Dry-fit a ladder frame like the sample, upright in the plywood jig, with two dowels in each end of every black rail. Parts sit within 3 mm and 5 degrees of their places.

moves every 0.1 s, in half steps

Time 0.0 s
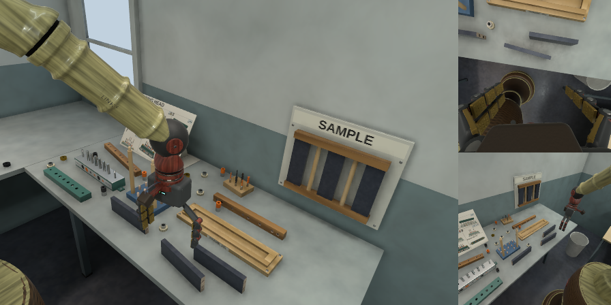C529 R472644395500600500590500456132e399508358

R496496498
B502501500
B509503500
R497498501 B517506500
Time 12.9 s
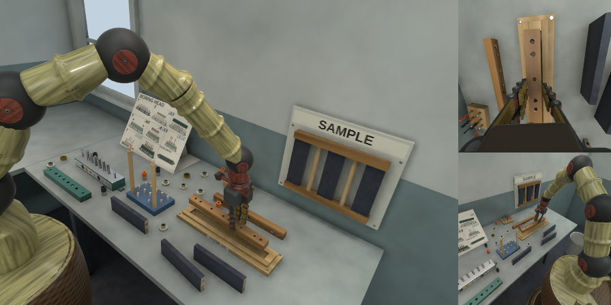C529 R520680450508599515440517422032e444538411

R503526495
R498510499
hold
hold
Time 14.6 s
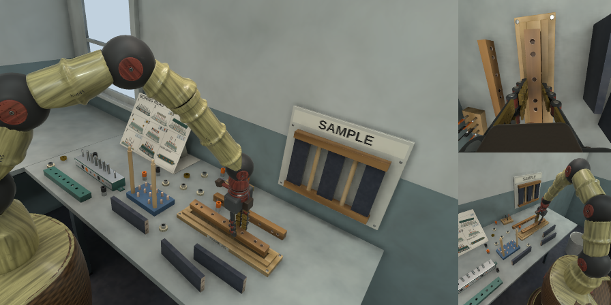C529 R520685450508598516440518422032e446541411

R496500500
R496504500
R496506498
R497504496500500500500
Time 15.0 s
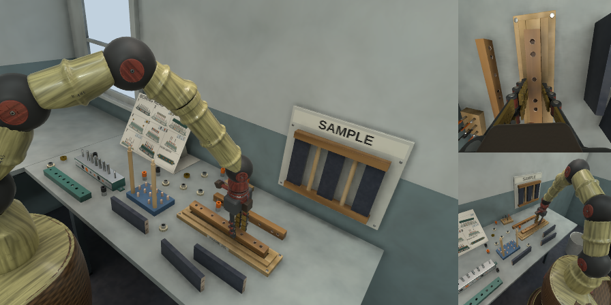C529 R520686450508598516440518422032e446541412

R499500493497500501500
R500500491496500505500
R500502496491500505500
R500504500488500507500
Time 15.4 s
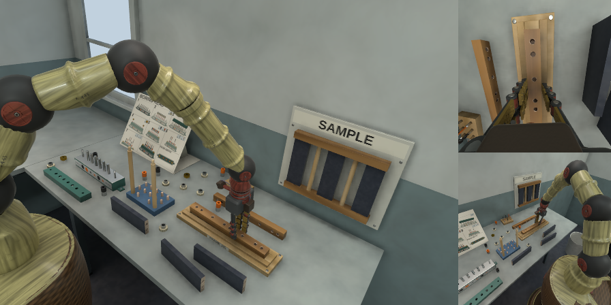C529 R521687450506599511439512421032e448543412

R498506504485500508500
R499508502485500508500
R497508501488500506500
R497506501492500503500
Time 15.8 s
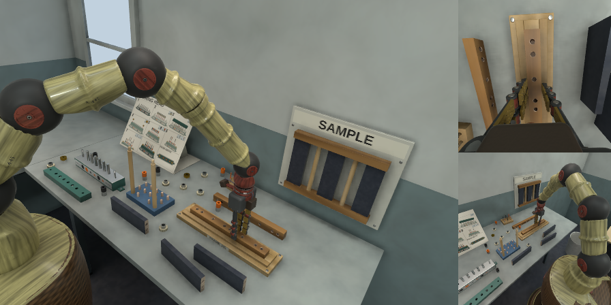C529 R521690451501600501439502421032e450547417

R496504500495500502500
R496500500
hold
hold
R496498498498500499535
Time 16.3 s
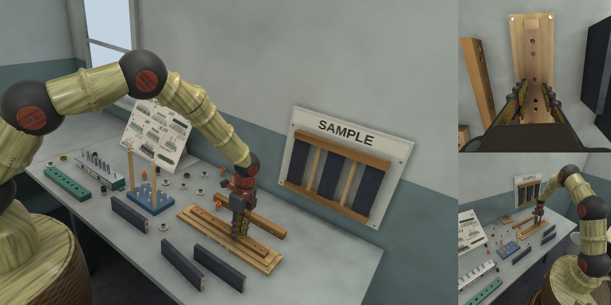C529 R521690451500600500439500421032e451548418

hold
hold
hold
hold
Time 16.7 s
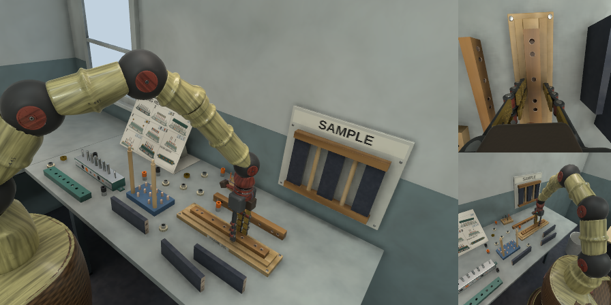C529 R521691451500600499439500421044e451548418

hold
hold
hold
hold
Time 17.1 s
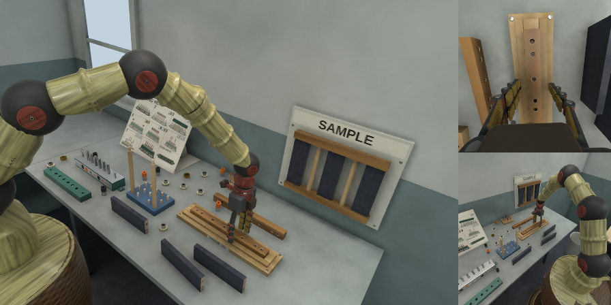C529 R521691451501600499439500421067e451548418

hold
R496478500500500500460
R495460502500500500460
R487446509501500498460
R471448519
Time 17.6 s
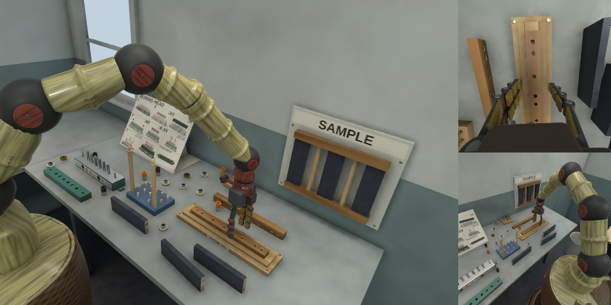C529 R521686451501600499439500421067e448544418

R449458542
R428472561499500502460
R420486570499500502466
R417490571
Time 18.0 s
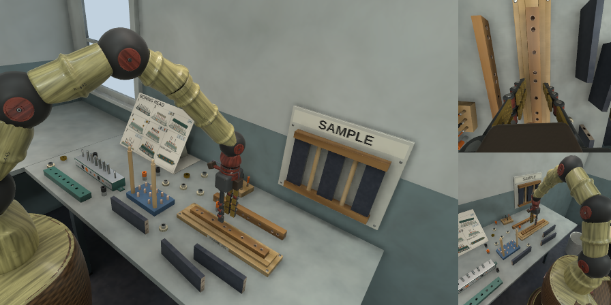C529 R507679463501600499439500421035e440538423

R417490571
R416486568
R418482569
R418478569
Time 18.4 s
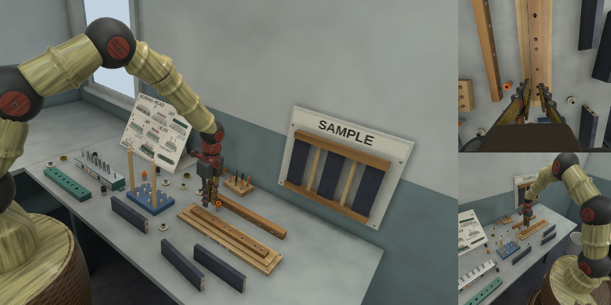C529 R493677476501600499439500421019e430535429

R415484566
R408494558
R404506551
R403516544504500502500
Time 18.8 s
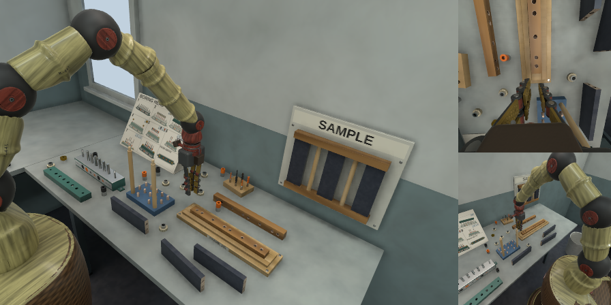C529 R472676490501600499439500421019e421532435

R407524537
R416526531
R433530523
R452530517
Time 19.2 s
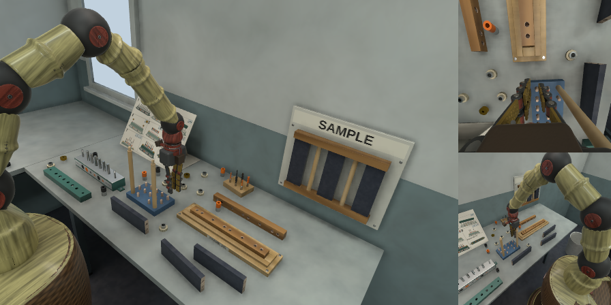C529 R455682497501600500439501421019e414533440

R474526508
R490518502
Re514508518
R499500497
